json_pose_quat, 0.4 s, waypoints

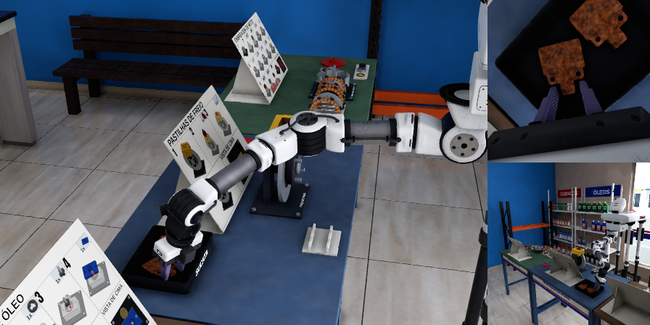R 864 315 26, 29 -16 -94, -45 -89 1, 38. Base. Camera 312 1383 943, 28 -84 -47, -95 -31 -2
{"arm": {"position": [0.864, 0.315, 0.026], "rotation": [0.043, 0.959, -0.227, 0.162], "gripper": 0.038}, "base": [0.000, 0.000, 0.000]}

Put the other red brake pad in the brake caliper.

{"arm": {"position": [0.846, 0.312, 0.191], "rotation": [0.030, 0.967, -0.228, 0.113]}}
